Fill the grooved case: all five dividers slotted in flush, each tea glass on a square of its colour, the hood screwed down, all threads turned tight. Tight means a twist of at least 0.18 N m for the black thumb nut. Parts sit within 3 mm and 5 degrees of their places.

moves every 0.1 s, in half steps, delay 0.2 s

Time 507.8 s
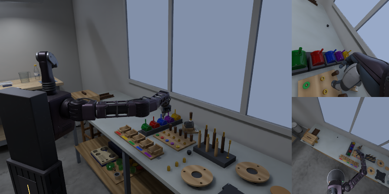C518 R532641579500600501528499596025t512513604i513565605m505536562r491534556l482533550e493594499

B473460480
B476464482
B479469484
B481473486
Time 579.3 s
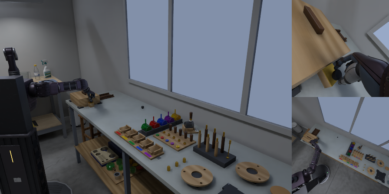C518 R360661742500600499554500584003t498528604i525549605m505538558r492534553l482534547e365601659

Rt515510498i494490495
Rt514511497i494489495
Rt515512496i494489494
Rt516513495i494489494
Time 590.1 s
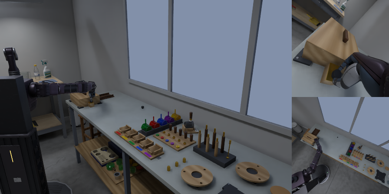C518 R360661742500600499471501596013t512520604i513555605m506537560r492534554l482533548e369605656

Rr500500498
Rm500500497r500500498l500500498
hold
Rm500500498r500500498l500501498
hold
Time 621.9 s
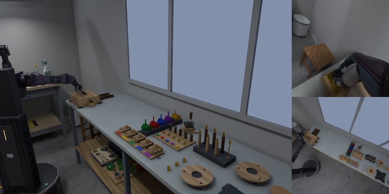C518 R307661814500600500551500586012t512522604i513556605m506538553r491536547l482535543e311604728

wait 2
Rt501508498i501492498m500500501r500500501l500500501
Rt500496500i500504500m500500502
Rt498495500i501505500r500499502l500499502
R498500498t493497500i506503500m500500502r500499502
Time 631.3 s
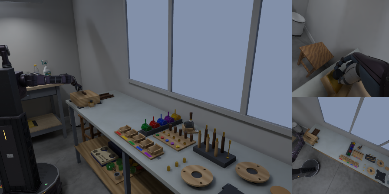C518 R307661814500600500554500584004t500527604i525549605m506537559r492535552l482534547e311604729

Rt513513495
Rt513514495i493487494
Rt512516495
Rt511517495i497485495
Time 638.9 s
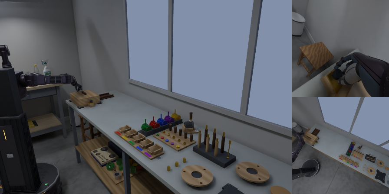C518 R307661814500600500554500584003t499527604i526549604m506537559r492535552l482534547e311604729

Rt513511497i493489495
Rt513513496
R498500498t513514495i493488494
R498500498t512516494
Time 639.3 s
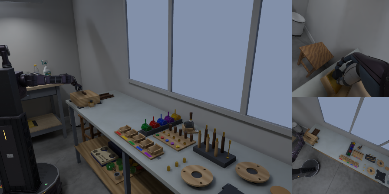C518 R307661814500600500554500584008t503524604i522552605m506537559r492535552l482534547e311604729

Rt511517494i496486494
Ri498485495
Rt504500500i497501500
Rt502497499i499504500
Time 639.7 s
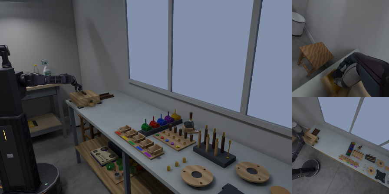C518 R307661814500600500554500584012t511522604i514555605m506537559r492535552l482534547e311605729

Rt501496500i499505500
Rt497497500i502503500
Rt490500500i508500500
Rt485504500i513495500
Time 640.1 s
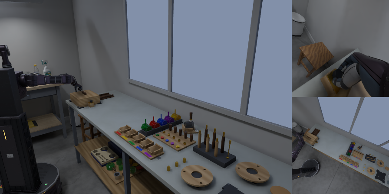C518 R307661814500600500554500584017t513519604i512560605m506537559r492535552l482534547e311605729

Rt486507500i514493500
Rt493509500i507492500
Rt503512499i498489498
Rt511515498i492485495
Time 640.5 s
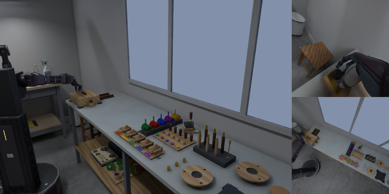C518 R307661814500600500554500584013t499521604i525556605m506537559r492535552l482534547e311605729

Rt512514498i492485495
Rt514509499i494489496
Ri494489496
Rt514510498i493489495
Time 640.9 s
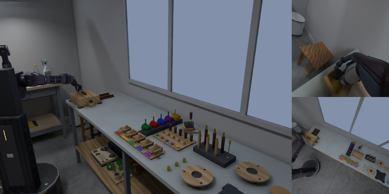C518 R307661814500600500554500584003t499528604i525549605m506537559r492535552l482534547e311605729

Rt514512496i493489494
Ri493488494
Rt513514495i494487494
Rt512516495i495486495
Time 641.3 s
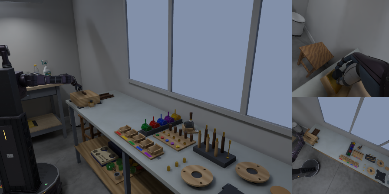C518 R307661814500600500554500584008t503524604i522552605m506537559r492535552l482534547e311605729

Rt511517494
hold
Rt503498499i499502500
Rt501495500i499505500
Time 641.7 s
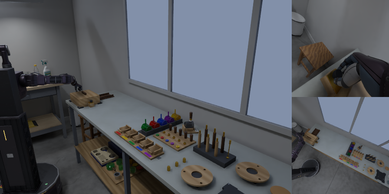C518 R307661814500600500554500584012t512522604i513555605m506537559r492535552l482534547e311605729

Rt499496500i500505500
Rt493498500i506502500
Rt487503500i512497500
Rt485507500i515493500
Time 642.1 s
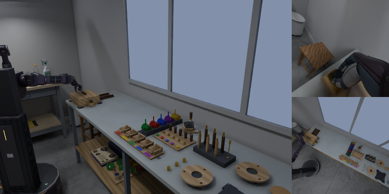C518 R307661814500600500554500584018t512518604i512560605m506537559r492535552l482534547e311605729

Rt490509499i510492499
Rt499510499i502490498
Rt508513499i494487497
Rt512515498i491485495
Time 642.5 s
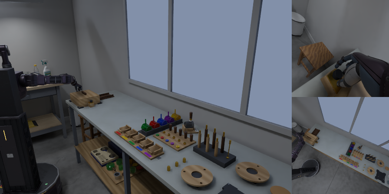C518 R307661814500600500554500584008t497524604i528553605m506537559r492535552l482534547e311605729

Rt514510499i493489496
hold
Rt514510498i494490495
Rt513512497i493489495
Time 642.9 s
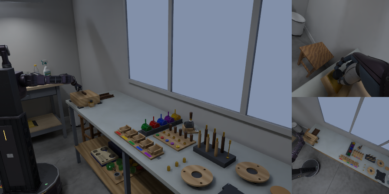C518 R307661814500600500554500584004t500526604i525549605m506537559r492535552l482534547e311605729

Rt513513496
Rt513514495i493488494
hold
Rt512517494i496486494
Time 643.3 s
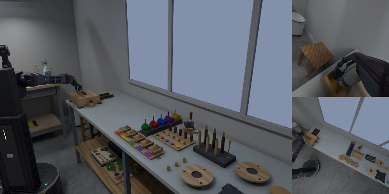C518 R307661814500600500554500584009t504523604i521552605m506537559r492535552l482534547e311605729

Ri498485495
Rt503499499i497502500
Rt501496499i498504500
Rt500496500i500505500
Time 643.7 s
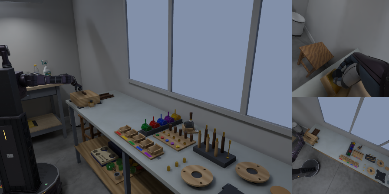C518 R307661814500600500554500584012t513522604i513555605m506537559r492535552l482534547e311605729

Rt495497500i503503500
Rt489501500i510499500
Rt485505500i514495500
Rt486508500i512493500
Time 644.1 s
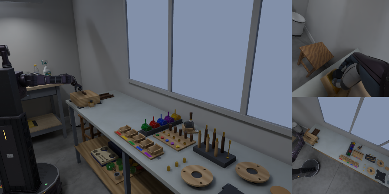C518 R307661814500600500554500584019t511517604i514560605m506537559r492535552l482534547e311605729

Rt495509500i505491499
Rt505513500i497488498
Rt512515498i492485495
Rt514510499
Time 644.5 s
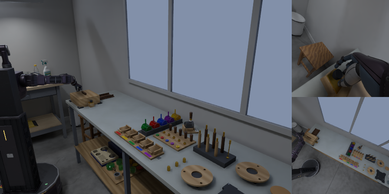C518 R307661814500600500554500584006t497526604i527551605m506537559r492535552l482534547e311605729

hold
Rt513510498i493489495
Rt513511497
Rt514512496i493488494
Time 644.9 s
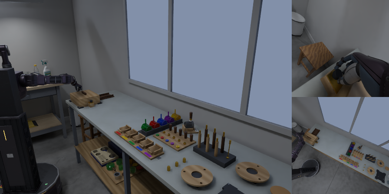C518 R307661814500600500554500584005t501526604i525550605m506537559r492535552l482534547e311605729

Ri494488494
Rt513515495
Rt512516495i496486495
Rt510517494
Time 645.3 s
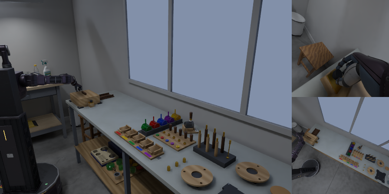C518 R307661814500600500554500584010t505523604i519553605m506537559r492535552l482534547e311605729

Rt505500499i497501500
Rt502497499i498503500
Rt502496500i499504500
Rt498497500i501503500
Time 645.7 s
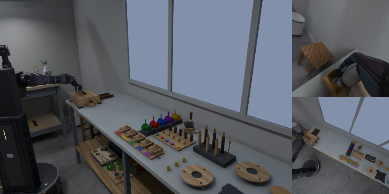C518 R307661814500600500554500584014t512520604i513557605m506537559r492535552l482534547e311605729

Rt492499500i507501500
Rt486504500i513497500
Rt485507500i514493500
Rt491509500i509492499
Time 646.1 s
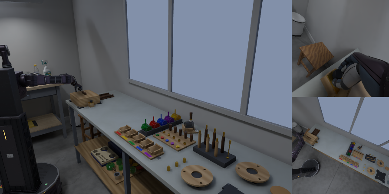C518 R307661814500600500554500584019t510518604i514560605m506537559r492535552l482534547e311605729

Rt501511499i500489498
Rt510514499i493486496
Rt512515498i491485495
Rt513509499i493490496
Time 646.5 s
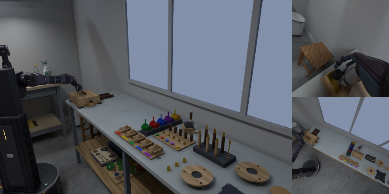C518 R307661814500600500554500584003t498528604i526549604m506537559r492535552l482534547e311605729

hold
Rt513508498
Rt513510497i494489495
Rt513512496i493488495
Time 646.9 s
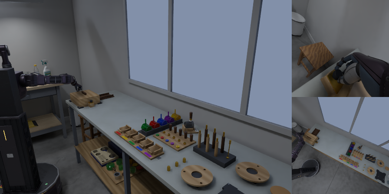C518 R307661814500600500554500584004t501527604i523550605m506537559r492535552l482534547e311605729

Rt513514495
Rt512516494i495486494
Rt511517494
Ri499485495
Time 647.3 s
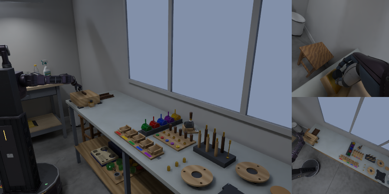C518 R307661814500600500554500584011t506522605i518554605m506537559r492535552l482534547e311605729

Rt503499500i499502500
Rt501496500i500505500
Rt499496500
Rt494497500i504502500
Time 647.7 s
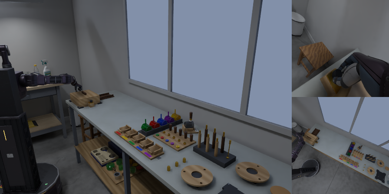C518 R307661814500600500554500584014t513521604i512557605m506538559r492535552l482534547e311605729

Rt488501500i511498500
Rt484506500i514494500
Rt488509500i511492500
Rt497510499i503491499
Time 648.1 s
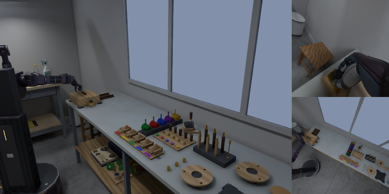C518 R307661814500600500554500584017t505518604i520559605m506537559r492535552l482534547e311605729

Rt507513499i495488497
Rt513515498i492485495
Rt514510499i493489496
hold
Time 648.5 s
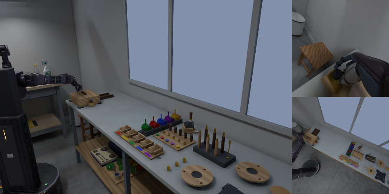C518 R307661814500600500554500584003t498528604i526550604m506537559r492535552l482534547e311605729

Rt513510498i493489495
Rt513511497
Rt514513496i494488494
Rt514514495i494487494
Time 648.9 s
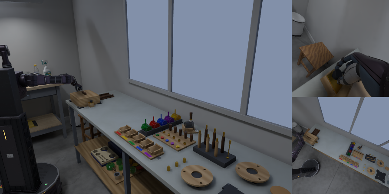C518 R307661814500600500554500584007t501525605i523551605m506537559r492535552l482534547e311605729

Ri494487494
Rt512516494
Rt510517494i498485495
Rt504500499i498501500
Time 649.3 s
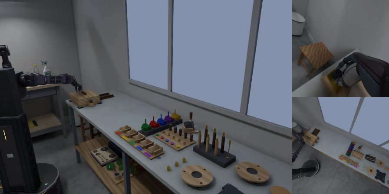C518 R307661814500600500554500584012t508522604i516555605m506537559r492535552l482534547e311605729

Rt502497499i499504500
Rt501496500i499505500
Rt497497500i502503500
Rt490500500i508500500
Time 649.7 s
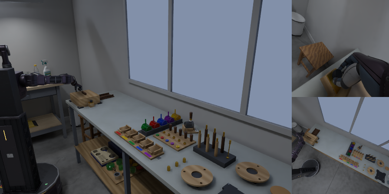C518 R307661814500600500554500584016t513519604i513558605m506537559r492535552l482534547e311605729

Rt485504500i514495500
R498500498t485508500i513493500
Rt493509500i507492499
Rt503512500i498489498
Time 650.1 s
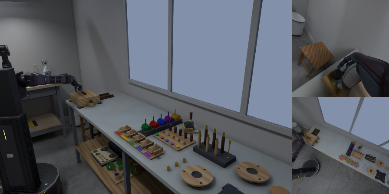C518 R307661814500600500554500584015t501520604i523557605m506537559r492535552l482534547e311605729

Rt511515499i492485496
Rt513515497i492486495
Rt514509499i494489496
Rt514509498
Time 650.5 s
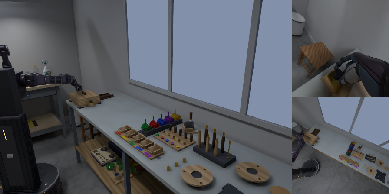C518 R307661814500600500554500584003t498528604i525549605m506537559r492535552l482534547e311605729

Rt514510498i493489495
Rt514512496
Rt514513496i493488494
Rt513515495i494487494
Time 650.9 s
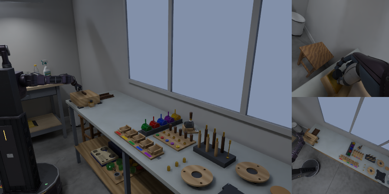C518 R307661814500600500554500584007t502525604i522551605m506537559r492535552l482534547e311605729

Rt512516494
Rt511517494i498485495
hold
Rt502498500i498502500
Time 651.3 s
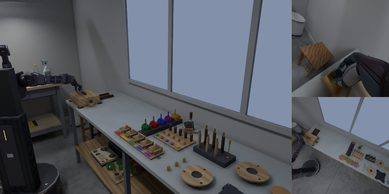C518 R307661814500600500554500584012t510522604i514555605m506537559r492535552l482534547e311605729

Rt501495500i499505500
Rt499496500
Rt493498500i506502500
Rt487502500i512497500
